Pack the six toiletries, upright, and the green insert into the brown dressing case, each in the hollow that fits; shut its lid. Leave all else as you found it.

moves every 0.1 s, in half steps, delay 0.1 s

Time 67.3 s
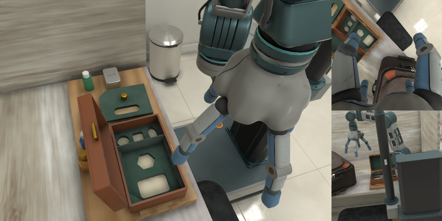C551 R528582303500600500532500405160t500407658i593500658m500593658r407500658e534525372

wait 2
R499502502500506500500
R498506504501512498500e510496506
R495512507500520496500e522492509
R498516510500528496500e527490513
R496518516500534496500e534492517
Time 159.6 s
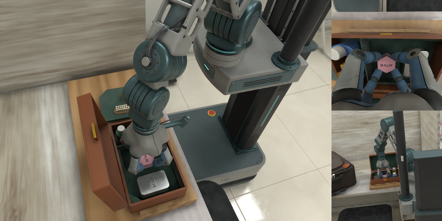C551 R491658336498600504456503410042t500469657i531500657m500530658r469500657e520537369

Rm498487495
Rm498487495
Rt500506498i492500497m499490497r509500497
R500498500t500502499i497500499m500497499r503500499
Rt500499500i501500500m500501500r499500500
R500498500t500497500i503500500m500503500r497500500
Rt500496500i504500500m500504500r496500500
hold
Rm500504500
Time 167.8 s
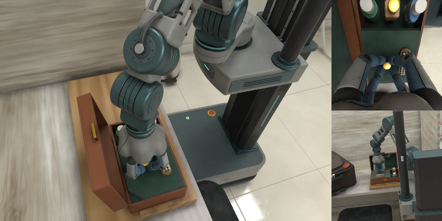C551 R490649327503600502589498455015t500483657i517500657m500517657r483500656e516536371

R501510503m501477486
Rm501477486
R500500500m501477487
Rm501477487
Rt500511495i483500491m501482491r515500492
Rt500504498i494500497m500494497r505500497
R500498500t500499500i501500500m500501500r499500500
Rt500497500i503500500m500503500r497500500
Rt500495500i505500500m500505500r495500500
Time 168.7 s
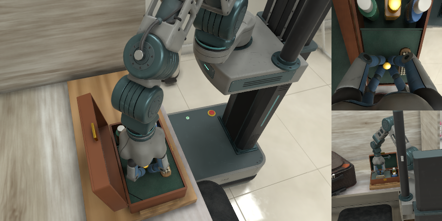C551 R490650327503600502589498455019t500481658i519500658m500519658r481500657e516536371

Rt500493500i507500500m500507500r492500500
Ri505500500m500505500r496500501
Rt500497500
hold
R500496500
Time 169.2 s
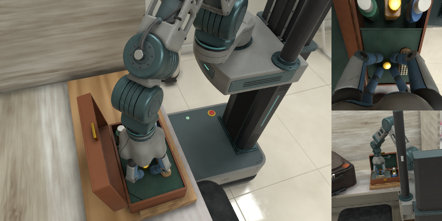C551 R490650327503600502589498455032t500474658i525500657m500525658r475500658e516536371

R500478500
R500458500500504500500t500495500i506500500m500506500r494500500
R499440502497518503500t500483500i517500500m500517500r482500500
R499430502496534505500t500472500i528500500m500528500r471500500e534472532
R500420500495548507500t500467500i536500500m500535500r464500500
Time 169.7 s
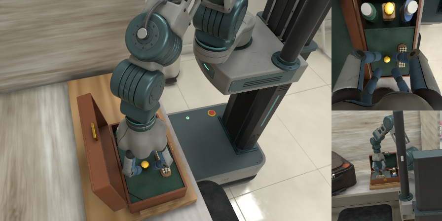C551 R490640327501600500585499447053t500463658i535500658m500535658r465500658e519533375

R503416499495558507500t500470499i532500499m500532499r468500499
R502416501493562506500i521500499m500521499
R499418502491562507500
R496420498491562507500i504500500
R493426495491562505500
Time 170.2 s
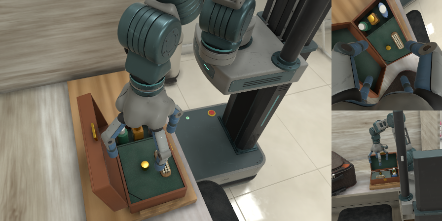C551 R490616327493600494540497408124t500428657i571500657m500571657r429500657e532525387

R480440490491562505500
R465456481491562505500
R448474474491562505500
R438492467491562505500
R434518466491558507500
